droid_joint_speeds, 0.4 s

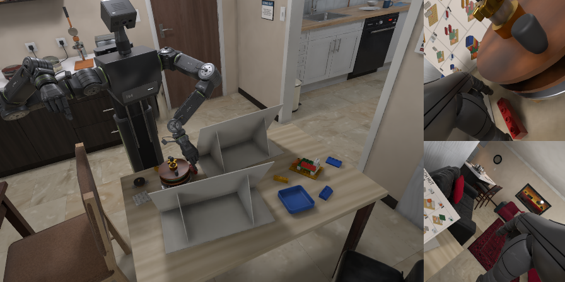R joints 140 95 -103 128 78 -75 35, 433 -370 451, 34 0 -94, 94 0 34, 55, tips 13 -7 104, 13 85 105, 5 36 62, -8 33 55, -18 33 50. L joints 86 14 -125 103 35 -69 104, 482 25 41, 2 15 -99, -99 12 0, 54, tips 13 6 105, 13 -85 105, 5 -36 62, -9 -34 56, -18 -33 50. Torso joints 727. Base. Camera 1309 -426 817, -67 47 -57, 62 78 -8

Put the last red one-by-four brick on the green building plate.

[0.00, 0.00, 0.00, 0.00, 0.00, 0.00, 0.00, 0.32, 0.000, 0.000, 0.000, 0.000, 0.000, 0.000, 0.000, 0.000, 0.000, 0.000, 0.000, 0.000, 0.000, 0.000, 0.000, -0.11, 0.05, 0.00, -0.07, -0.14, 0.11, 0.06, 0.33, 0.000, 0.000, 0.000, 0.000, 0.000, 0.000, 0.000, 0.000, 0.000, 0.000, 0.000, 0.000, 0.000, 0.000, 0.000, 0.000, 0.000, 0.000, 0.000]
